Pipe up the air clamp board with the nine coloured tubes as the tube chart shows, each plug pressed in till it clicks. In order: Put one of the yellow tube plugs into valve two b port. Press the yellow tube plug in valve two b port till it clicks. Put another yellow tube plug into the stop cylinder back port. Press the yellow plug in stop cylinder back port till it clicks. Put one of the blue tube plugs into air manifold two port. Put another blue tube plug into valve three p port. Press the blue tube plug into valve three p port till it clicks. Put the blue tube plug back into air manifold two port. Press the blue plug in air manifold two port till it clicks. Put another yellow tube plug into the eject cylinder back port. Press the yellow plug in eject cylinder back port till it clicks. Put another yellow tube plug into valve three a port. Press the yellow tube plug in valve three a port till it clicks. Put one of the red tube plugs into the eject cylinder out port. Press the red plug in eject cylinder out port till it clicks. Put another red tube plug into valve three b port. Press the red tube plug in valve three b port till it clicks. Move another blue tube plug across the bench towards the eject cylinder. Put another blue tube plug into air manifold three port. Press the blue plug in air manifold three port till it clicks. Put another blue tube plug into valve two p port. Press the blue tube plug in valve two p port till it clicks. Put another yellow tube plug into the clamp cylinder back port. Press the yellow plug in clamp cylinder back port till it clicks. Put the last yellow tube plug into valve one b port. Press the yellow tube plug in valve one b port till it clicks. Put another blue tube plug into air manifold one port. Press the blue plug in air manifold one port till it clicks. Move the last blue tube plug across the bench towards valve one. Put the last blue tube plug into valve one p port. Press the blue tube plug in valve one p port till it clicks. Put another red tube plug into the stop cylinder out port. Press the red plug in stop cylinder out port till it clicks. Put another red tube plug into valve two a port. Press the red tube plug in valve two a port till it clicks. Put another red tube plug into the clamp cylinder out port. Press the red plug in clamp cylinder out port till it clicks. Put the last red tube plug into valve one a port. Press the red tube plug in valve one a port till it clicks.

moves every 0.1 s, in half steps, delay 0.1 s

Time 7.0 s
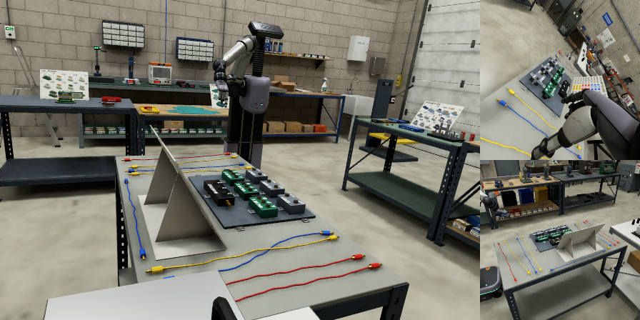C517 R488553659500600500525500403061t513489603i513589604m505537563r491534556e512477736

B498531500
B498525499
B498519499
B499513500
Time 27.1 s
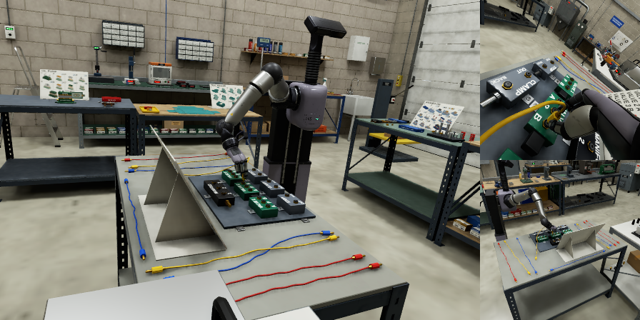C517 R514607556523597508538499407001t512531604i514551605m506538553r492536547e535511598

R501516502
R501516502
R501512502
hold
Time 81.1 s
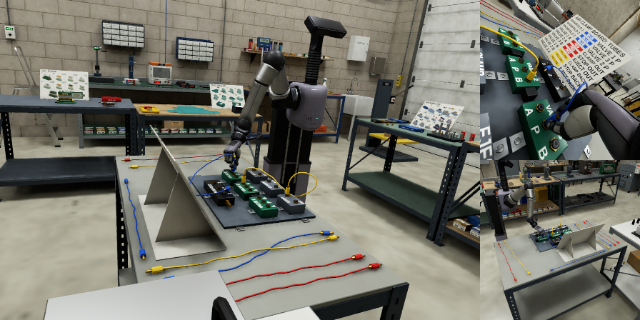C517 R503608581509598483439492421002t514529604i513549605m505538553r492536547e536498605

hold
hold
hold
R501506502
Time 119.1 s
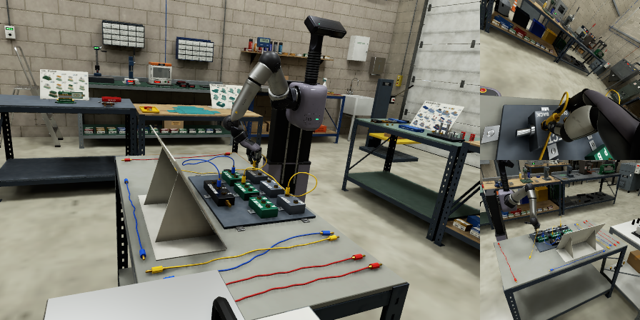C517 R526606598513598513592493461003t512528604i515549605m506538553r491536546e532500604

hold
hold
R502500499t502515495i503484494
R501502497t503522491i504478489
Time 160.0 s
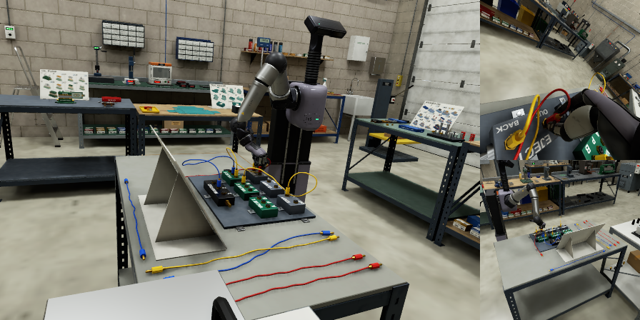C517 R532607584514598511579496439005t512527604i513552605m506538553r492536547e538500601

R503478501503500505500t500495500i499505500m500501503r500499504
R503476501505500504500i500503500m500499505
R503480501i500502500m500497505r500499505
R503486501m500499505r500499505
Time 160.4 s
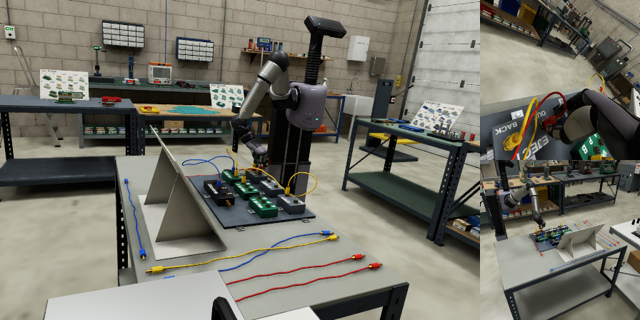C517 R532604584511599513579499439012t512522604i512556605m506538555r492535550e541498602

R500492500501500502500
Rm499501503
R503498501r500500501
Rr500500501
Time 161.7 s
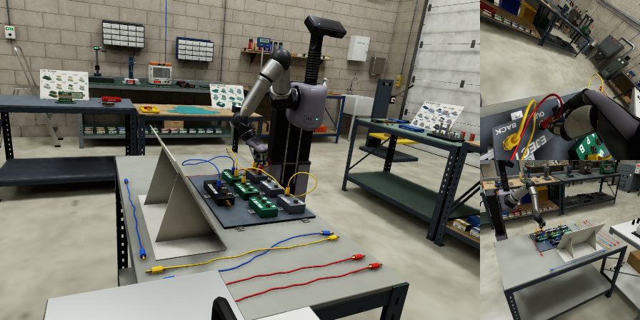C517 R532602584510599513579500438003t513528604i513550605m505537562r492534556e543496603

R501508502t500502499i500497499m500500501r499500500
R502518504t501509497i502489496m500500499r500500498
R502530504t502516493i503483492m500500497r500500497
R502536504t502519492i504480491m500500497
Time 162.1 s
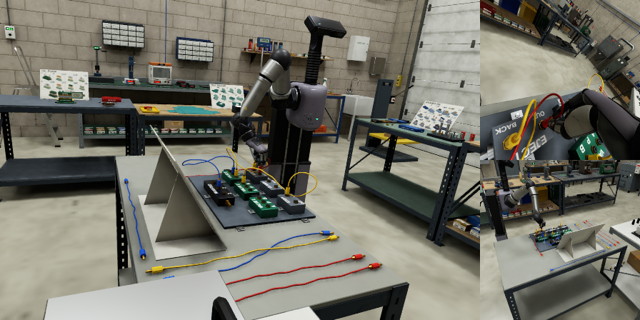C517 R532603584510599512579500438000t513531604i514547605m505537562r491534555e543497603

R498538505m500500497r500500498
R497536504m500500497r500500498
R497532504r500500498
R497524504m500500497r500500498
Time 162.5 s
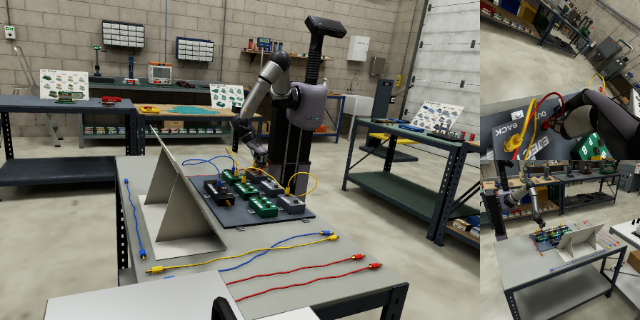C517 R532605584510599511579499439000t513532603i514546604m505537558r492534552e541498602

R496508502
R498502501m500500498r500501498
R498500501
Rt502519492m500500498r500501498
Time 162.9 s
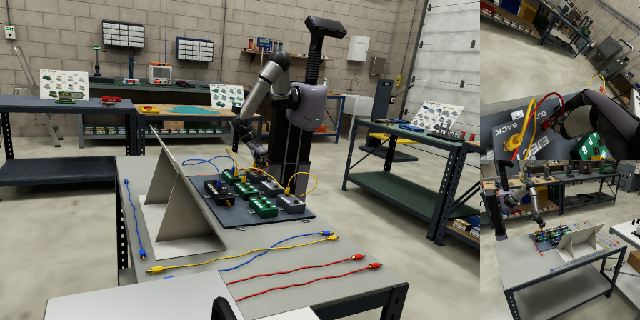C517 R532604584510599512579499439000t513532603i514546604m505537556r492534550e542498602

Ri504482491m500500498r500501498
Rt501517493i503483492
Rt501516494i503484493m500501498r500501499
Rt501515494i503485493
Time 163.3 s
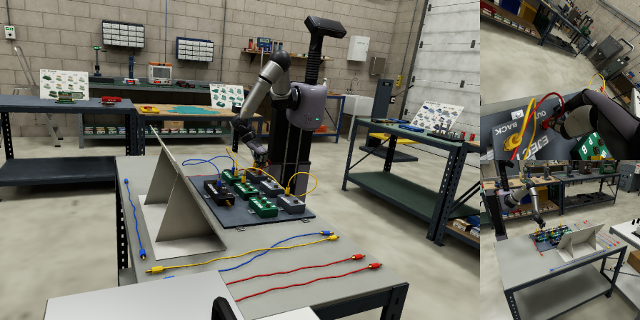C517 R532604584510599512579500439000t513532603i514546605m505537554r492535547e542498602

R501500502t501509497i501490496m500500502r500500502
R504498500499500503500t500499499i500501499m500499506r500498505
Rt500491501i499509501m500499508r500499505
R502496499t499490501i498510501m500499504r500499505
R493480490t499491501i498510501m500500502r500499505
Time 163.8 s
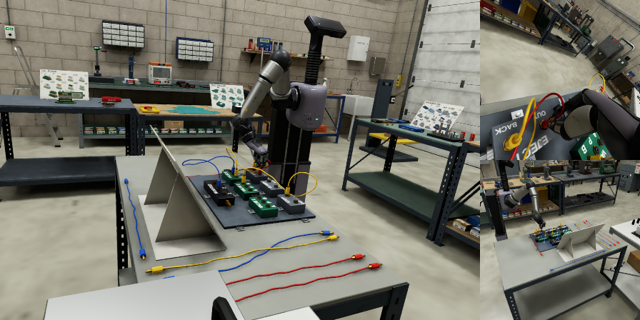C517 R532604584509599512579500439000t513529604i514548604m505537558r492534551e543498602

R482458478t499496500i499504500m500500502
R473426471496502505500t500499500e517462527
R464402471490506507500
R432406486482510514500m500500502
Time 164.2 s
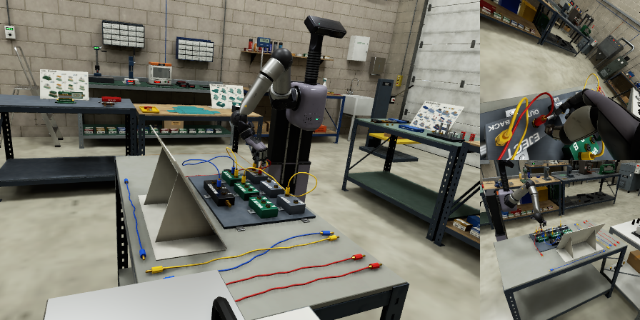C517 R530599581508599511579500438012t512522604i512557605m505537561r492533556e544495604

R394428502475514520500
R362458512469516528500m500500501
R346480516465518532500
R344494517463520538500e421498531
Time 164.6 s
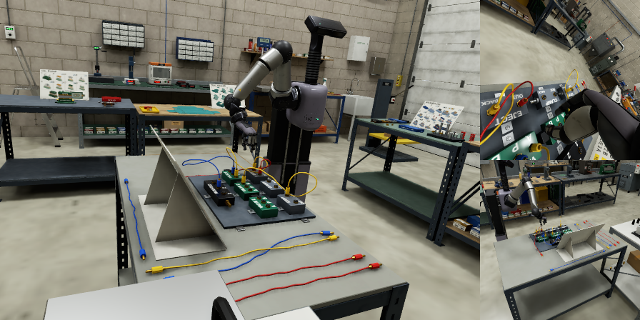C517 R514585579499600498574500433012t512522604i512557605m505537562r492533556e542488611

R347498518463522540500e419504534
R347500518463522542500e417510535
R347502518464522544500e418518532
R344508517467522545500e415528532
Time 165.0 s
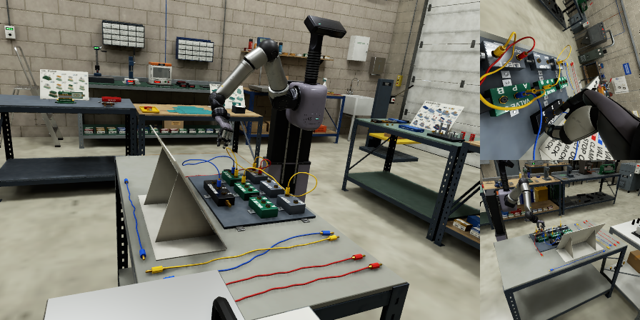C517 R486584581476595478566499424012t512522604i512557605m505537562r492533556e529488616

R347520515469522544500e419546514
R359546512472520542500e417570501
R377574511476518540500
R413592508481514533500
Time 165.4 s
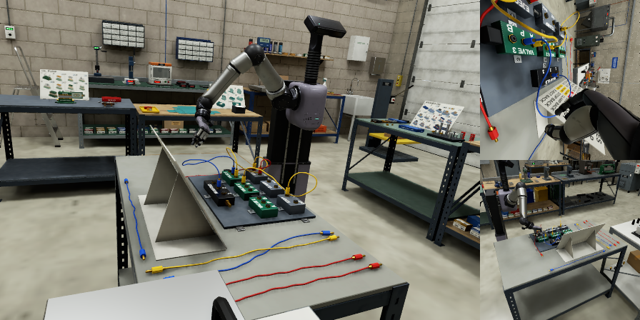C517 R460587583451580466556499417012t512522604i512557605m505537562r492533556e515495619

R451596506486512525500
R481580503
R498560501496504509500
R503536501
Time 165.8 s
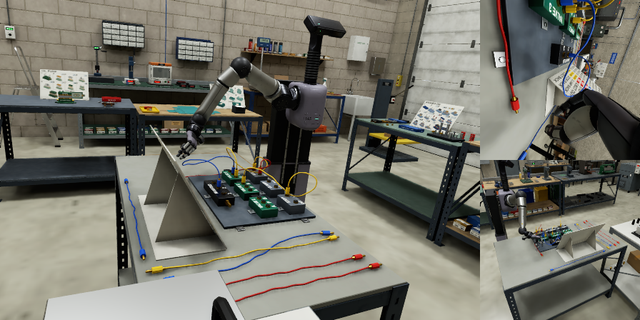C517 R447602584437568464550500413012t512522604i512557605m505537562r492533556e503509621

R504520500
R502508499
hold
hold
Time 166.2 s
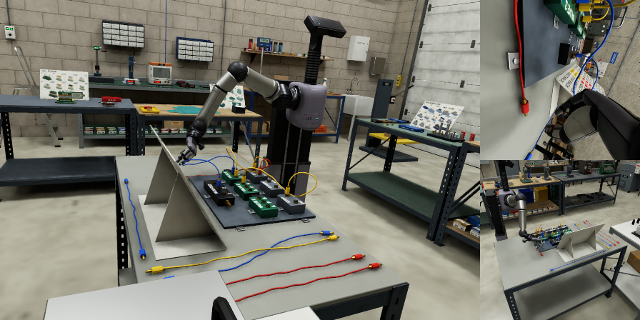C517 R447607584435567464549500413012t512522604i512557605m505537562r492533556e500512621

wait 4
R504498498
hold
hold
hold
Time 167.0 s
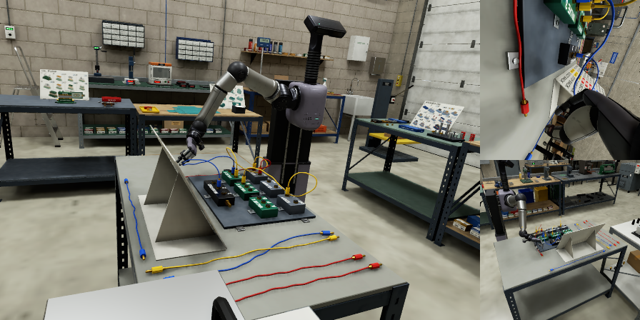C517 R447608584435567464549500413012t512522604i512557605m505537562r492533556e500513621

R504520500500504500500
R504542500500506500500
R504564500500506500500
R503570501
R503562501500504500500
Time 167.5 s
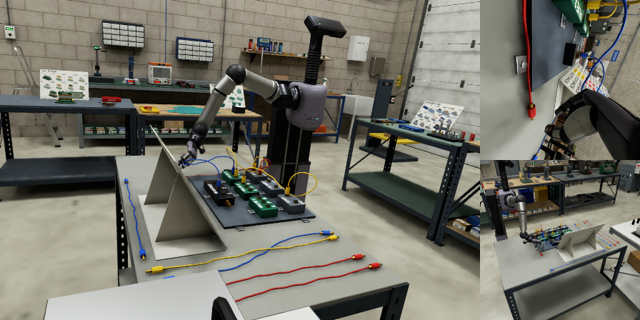C517 R448613583434567465547500412012t512522604i512557605m505537562r492533556e498516622

R504548503
R503530501
R503516501
hold
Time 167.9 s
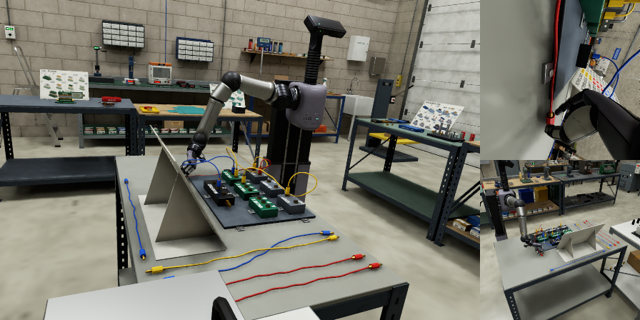C517 R448623584434567466546500411012t512522604i512557605m505537562r492533556e495524624

R503502501
hold
hold
R502498499
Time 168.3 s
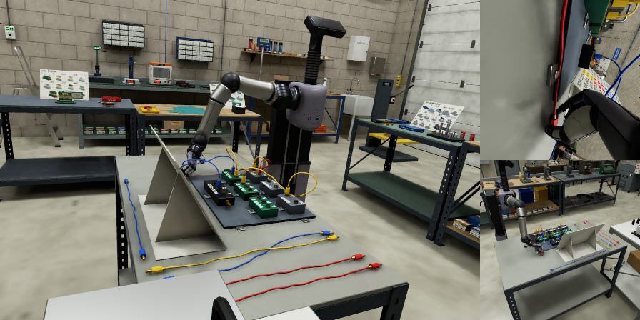C517 R448624584434567466546500411012t512522604i512557605m505537562r492533556e494525625

hold
Rt500505500i500495500
hold
Rt500505500i500495500
Rt500504500i501494500
Rt500504500i501495500
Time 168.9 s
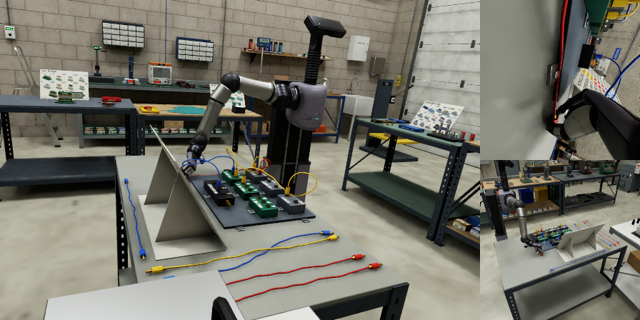C517 R448624584434567466546500411005t513527605i513552606m505537562r492533556e494525625

Rt500501500i500498500
Rt501505498i501495498m500500499r500500499
Rt501510496i501491496m500500497r500500497
R503494501t501511496i502489496
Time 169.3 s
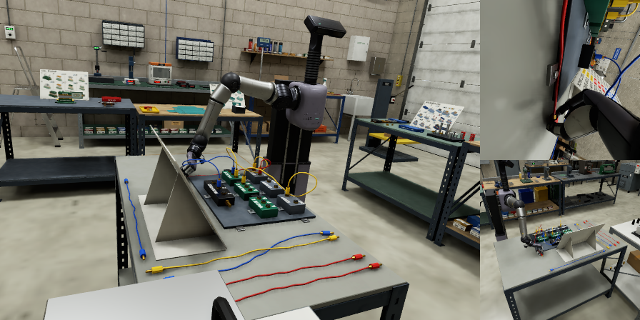C517 R448624584434567466546500411004t513527605i513550606m505537562r492533555e494525625

R503474501t501507498i501493498m500500497e504482500
R502450499501500497500t501505499i501495499m500500497r500500498e518460488
R502420499505508488500r500500498e536432479
R501400497511518478500t500505499i501494498m500500497r500500498e552412475
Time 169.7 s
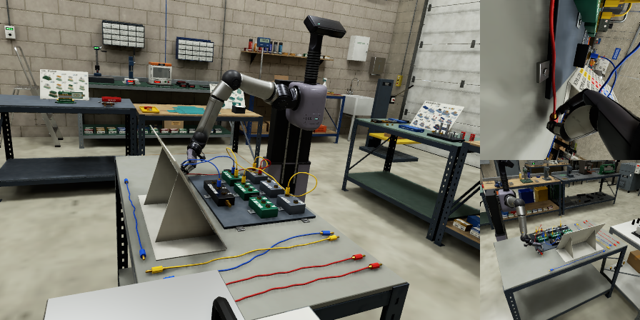C517 R448619584434568467546500411003t513528604i513550606m505537558r492533552e495522624

R500392496514526467500r500500498
R500396496514530463500
R500406500514532458500
R504416500511534458500t501507498m500500499r500501499
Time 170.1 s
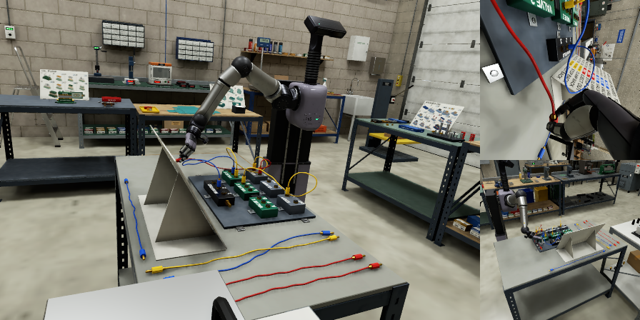C517 R448602583445581481533500406004t513527604i513550605m505537556r492533550e504507620

R516424500511534456500
R532432501509536452500
R552442504508540446500
R567454507505544441500
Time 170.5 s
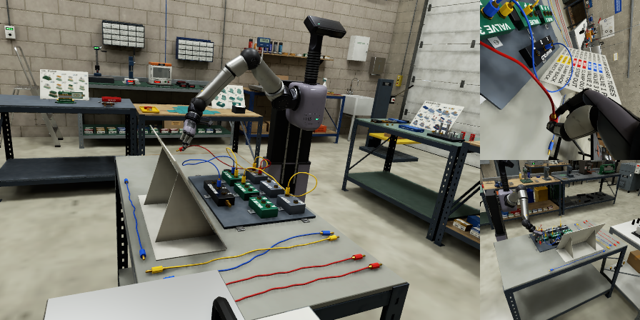C517 R452590584465594495513500401003t513528604i513550605m505537555r492534549e513498619

R577466509500546436500
R584478510497548434500
R588488512491548432500r500501499e515478510
R592494515488548434500t501506498e507478517
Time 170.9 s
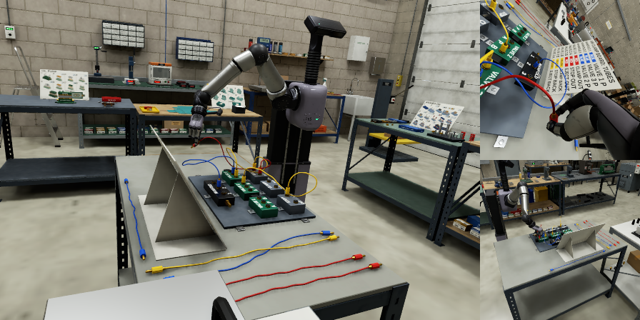C517 R466585585501600500487500401003t513528604i513550605m505537555r492534549e520493617

R594500516481548435500e508484511
R600506517478548437500e506490508
R607516518473548440500e503500501
R611528518470546443500e493510495
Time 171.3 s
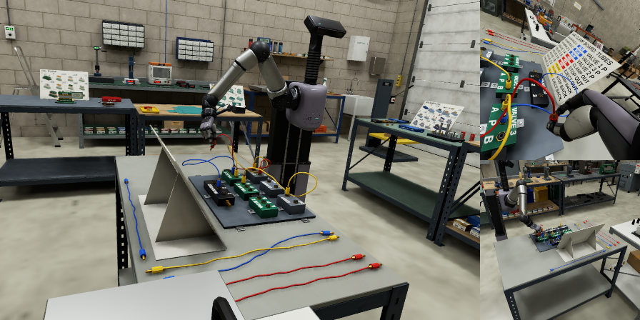C517 R483585588536592484459500409003t513528604i513550605m505537555r492535548e522490619

R597546516473538453500e475530486
R574560515479528466500e456542489
R543560509488516482500
R521550505494508492500
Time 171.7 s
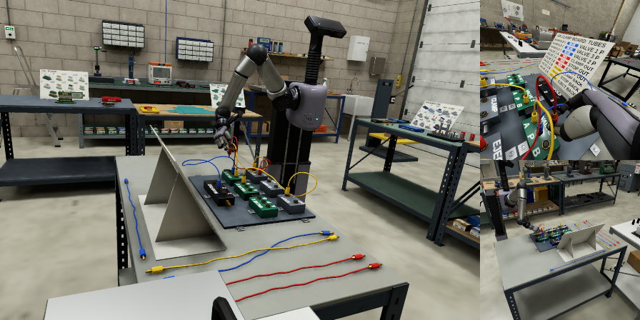C517 R499593589552576462441500420003t513528604i513550605m505537555r492535548e519493618

R508532502
R505518502
R503508501
hold
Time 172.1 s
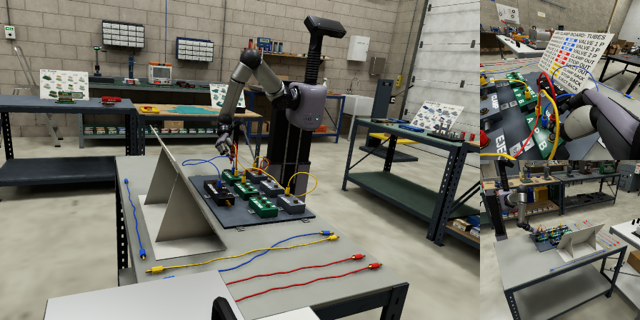C517 R500598590553574459439500421003t513528604i513550605m505537555r492535548e513498618

hold
hold
R500508500
R500516500497500499500
R500524500496500500500
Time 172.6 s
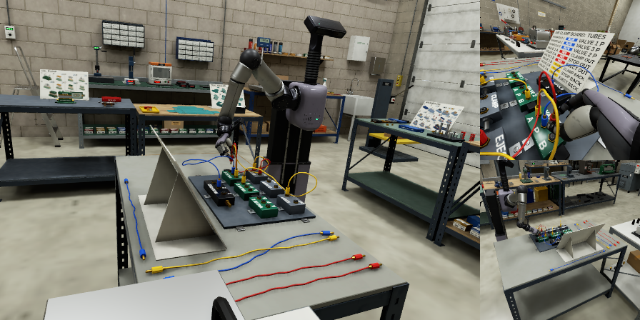C517 R500599590553575459439500421003t513528604i513550605m505537555r492535548e513499618

R501528502
R501528502
R503524501
R502518499
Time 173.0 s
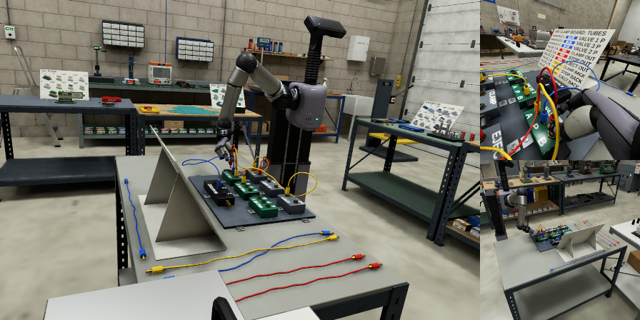C517 R500604590553574458439499421003t513528604i513550605m505537555r492535548e509503618

R503514501
R503510501502500504500
R503506501506500508500
R505502497516500521500
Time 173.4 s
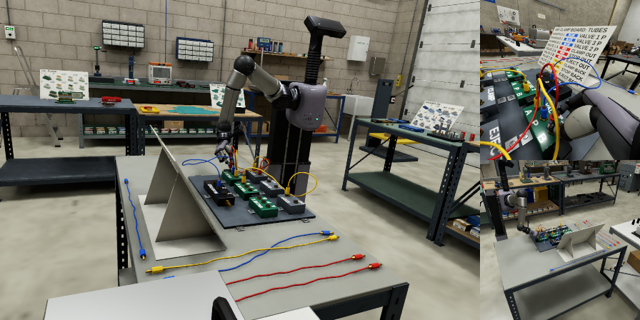C517 R500606590553574458439498421003t513528604i513550605m505537555r492535548e507506618

R506498494527502533500t500507498i501493497m500500499
R509496495534502543500t500509498i501491497r500500499
R509496495539502547500t499510497i501490496m500501498r500501499
R510498497540500549500t500511497i502489497
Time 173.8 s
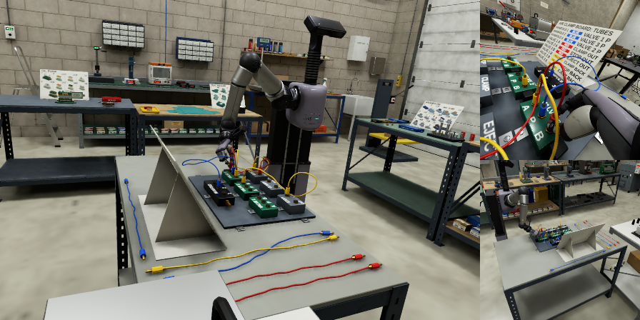C517 R500607589540586467439498421003t514528604i514550605m506537555r492535548e515501614

R510500497536500547500t500513496i502487496
R508500498527500533500t500511496i502489496r500500499
Rt500513496i502487495
Ri502486495
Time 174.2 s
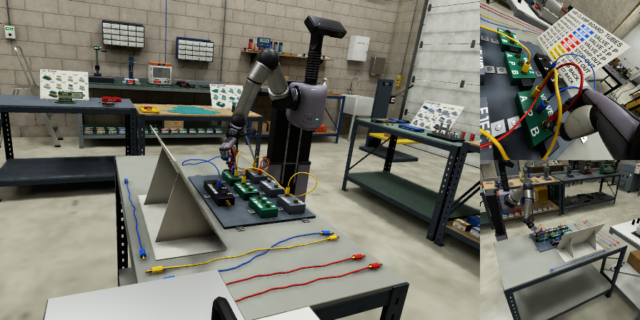C517 R500607589516598486439498421003t514528604i513550605m506538553r492536547e532497606

hold
hold
hold
Rt501520492i504480491
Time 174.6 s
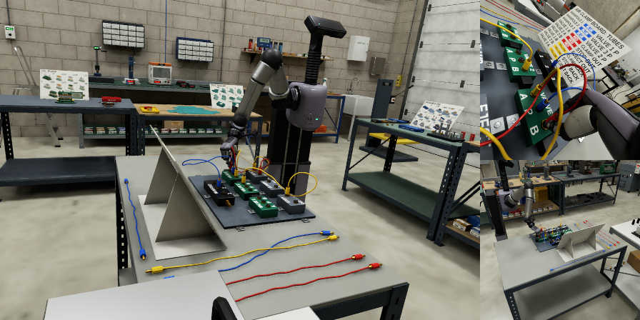C517 R500607589513598489439499421003t514528604i513550605m506538553r492536547e534497605

R502504504t502524490i505477489
R502508504i505476489
R502514504
R502518504
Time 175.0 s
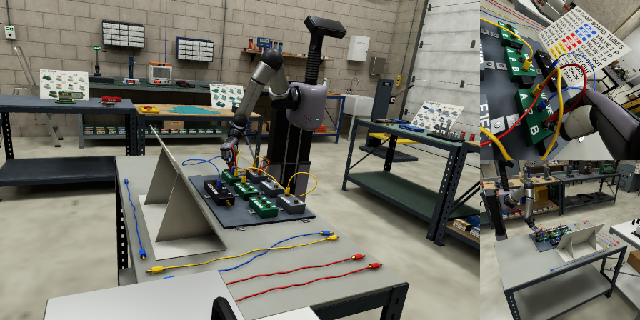C517 R500607589513599488439499421002t514529604i513549605m506538553r492536547e534497605

R501516502
R502514504
hold
hold
